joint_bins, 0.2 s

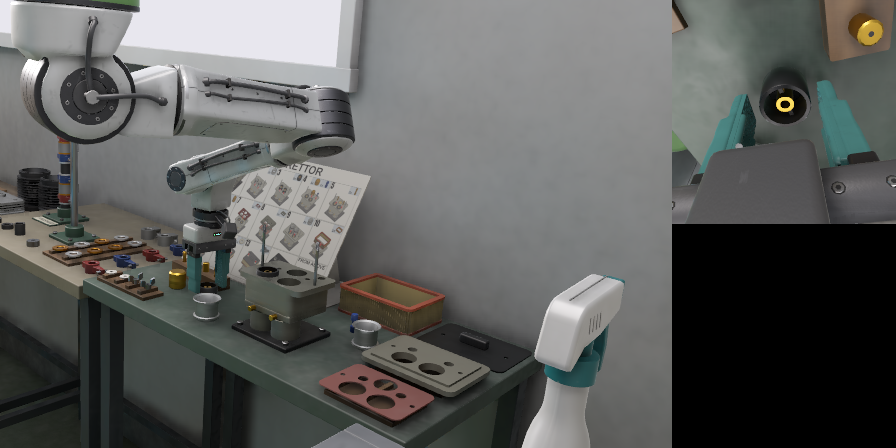R joints 16 87 -117 112 76 -67 15, 742 243 837, 0 0 -100, 100 -8 0, 52. Torso joints 434. Base. Camera -104 -782 1306, 75 62 -24, 65 -75 8

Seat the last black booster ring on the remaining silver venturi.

128 128 128 128 128 128 128 85 128 128 128 128
